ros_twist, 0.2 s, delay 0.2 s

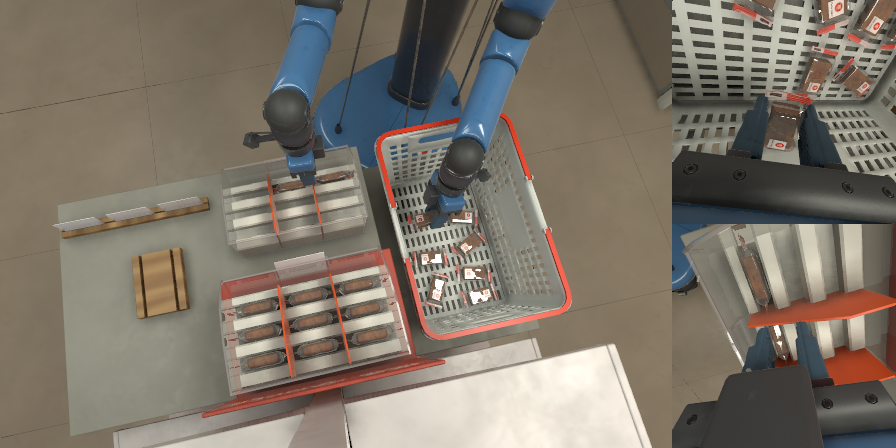R 535 -29 290, 4 14 -99, 81 58 11, 26. L 436 256 126, 30 5 -95, 74 62 26, 33. Base. Camera 828 198 1210, -23 -13 -96, -48 88 0

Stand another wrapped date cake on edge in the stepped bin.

right_twist: {linear: {x: 0.009, y: 0.178, z: 0.042}, angular: {x: 0.24, y: 0.49, z: -0.23}}
right_gripper: {position: 0.036}
left_twist: {linear: {x: 0.010, y: -0.020, z: 0.123}, angular: {x: 0.45, y: -0.28, z: -0.46}}
left_gripper: {position: 0.032}
cmd_vel: {linear: {x: 0.000, y: 0.000}, angular: {z: 0.00}}
